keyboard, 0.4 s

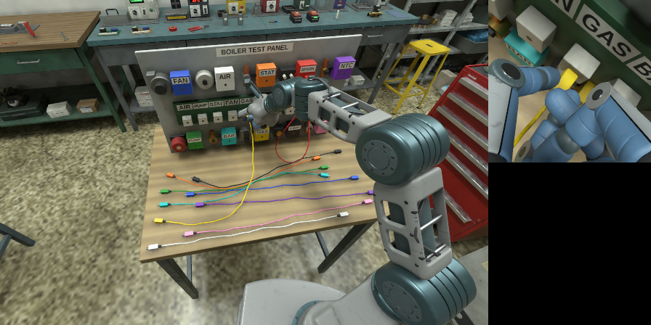R 32 512 646, -33 76 57, 95 25 20, 0, tips 0 -26 158, -23 0 98, 0 -16 133, 1 0 149. Base. Head 9 50. Camera 697, 0 76 65, 100 0 0

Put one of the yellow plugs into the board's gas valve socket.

> z11 thumb 0 -45 10 ring -6 0 4
